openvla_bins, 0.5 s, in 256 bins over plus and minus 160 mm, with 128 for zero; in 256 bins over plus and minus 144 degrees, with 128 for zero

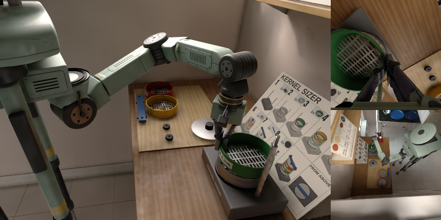R 171 100 680, -2 84 54, -90 -25 35, 3. Base. Camera 593, 1 -84 -54

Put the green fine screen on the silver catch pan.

127 134 133 127 129 127 0 128 128 128
